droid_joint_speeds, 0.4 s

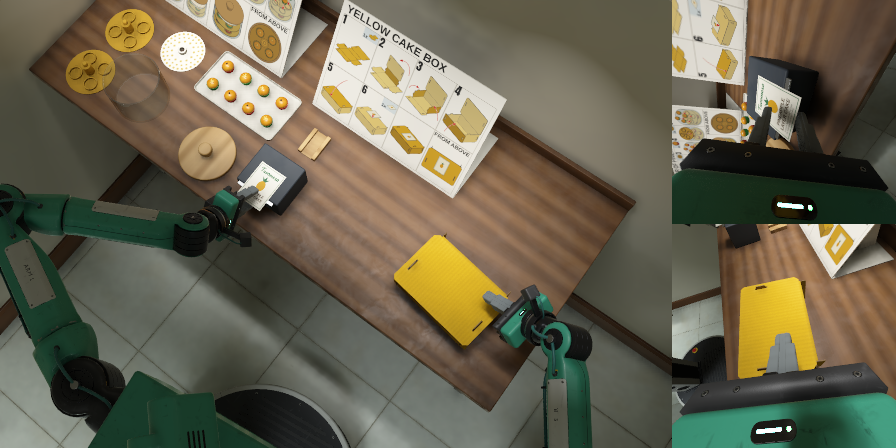R joints 88 70 -88 96 -49 59 -60, 615 -326 145, 22 73 -64, 96 -29 0, 0. L joints 92 63 -104 131 -147 62 -11, 581 246 87, 75 -10 -65, -64 8 -76, 34. Torso joints 567. Base. Camera 201 -279 1670, 25 19 -95, 49 -87 -5

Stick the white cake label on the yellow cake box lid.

[0.00, 0.00, 0.00, 0.00, 0.00, 0.00, 0.00, 1.00, 0.04, 0.02, 0.03, 0.02, 0.08, 0.02, -0.04, 0.69, 0.000, 0.000, 0.000, 0.000]
